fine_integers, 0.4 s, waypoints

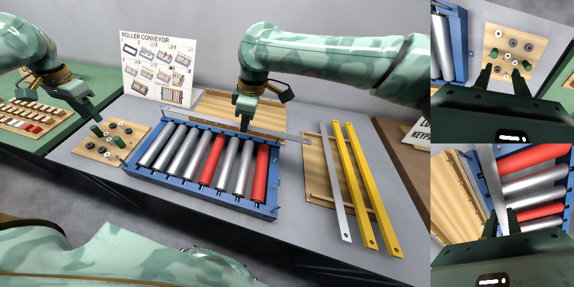R 514 30 150, 0 -4 -100, -100 7 0, 21. L 399 516 157, 0 0 -100, 1 100 0, 43. Base. Head 17 52. Camera 176 23 469, 59 18 -78, 30 -95 0
51450,2967,14969,21250,-22785,376,2134,39917,51604,15691,-143,-31393,-51,4348,0,0,0,3017,9020

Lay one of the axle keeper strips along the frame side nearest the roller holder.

51921,8630,14163,21947,-22158,299,35,39904,51595,15695,-143,-31395,-35,4348,-12,-7,-1,2999,9025
